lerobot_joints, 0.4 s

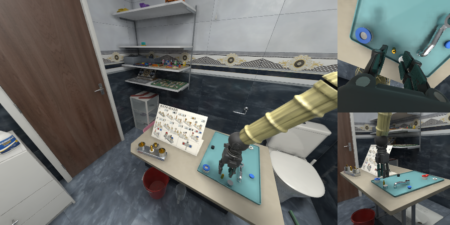R joints 147 31 1 133 -69 -28 71, 526 -327 87, 1 1 -100, -36 -93 -1, 41. Torso joints 630. Base. Camera 140 -1 703, 86 0 -51, 0 -100 0
{"j1.pos": 147.4, "j2.pos": 30.9, "j3.pos": 1.2, "j4.pos": 132.7, "j5.pos": -69.3, "j6.pos": -27.7, "j7.pos": 70.8, "grip.pos": 36, "t1.pos": 630.3, "forward.pos": 0.0, "left.pos": 0.0, "turn_left.pos": 0.0}

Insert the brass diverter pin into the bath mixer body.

{"j1.pos": 146.4, "j2.pos": 30.0, "j3.pos": 0.9, "j4.pos": 132.4, "j5.pos": -70.1, "j6.pos": -26.7, "j7.pos": 71.7, "grip.pos": 36, "t1.pos": 630.3, "forward.pos": 0.0, "left.pos": 0.0, "turn_left.pos": 0.0}
